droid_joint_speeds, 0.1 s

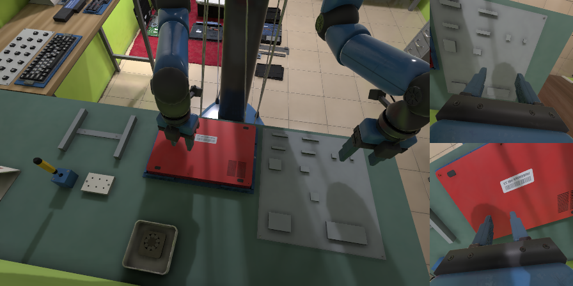R joints -13 7 90 0 -97 24, 469 -121 73, 0 1 -100, 18 98 1, 38. L joints 17 9 99 0 -108 -17, 473 337 136, 0 0 -100, 0 100 0, 63. Torso joints 788. Base. Camera 789 14 633, -51 -7 -86, -16 99 2

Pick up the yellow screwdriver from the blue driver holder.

[0.52, 0.16, 0.03, 0.03, -0.18, 0.08, 0.46, 0.00, 0.00, 0.01, 0.00, 0.00, 0.00, 0.33, 0.000, 0.000, 0.000, 0.00]
